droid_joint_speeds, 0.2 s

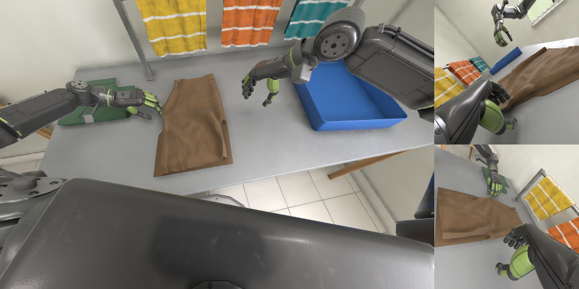R joints 86 41 -76 110 90 -65 4, 443 -49 171, -1 0 -100, 42 91 -1, 47, tips 15 16 124, 21 78 125, 4 77 125, -13 78 121, -27 80 109. L joints 37 79 -56 88 151 -56 -95, 426 335 35, 16 -42 -89, -33 83 -45, 41, tips 15 -19 124, 21 -75 125, 4 -75 125, -13 -75 122, -28 -77 109. Torso joints 339. Base. Head 10 62. Camera 85 13 508, 46 8 -88, 17 -98 0

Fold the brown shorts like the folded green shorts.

[0.00, 0.00, 0.00, 0.00, 0.00, 0.00, 0.00, 0.51, 0.000, 0.000, 0.000, 0.000, 0.000, 0.000, 0.000, 0.000, 0.000, 0.000, 0.000, 0.000, 0.000, 0.000, 0.000, 0.29, 0.31, -0.03, 0.41, -0.62, 0.19, 0.95, 0.57, 0.000, 0.000, 0.000, 0.000, 0.000, 0.000, 0.000, 0.000, 0.000, 0.000, 0.000, 0.000, 0.000, 0.000, 0.000, 0.000, 0.000, 0.000, 0.00, 0.00, 0.00]
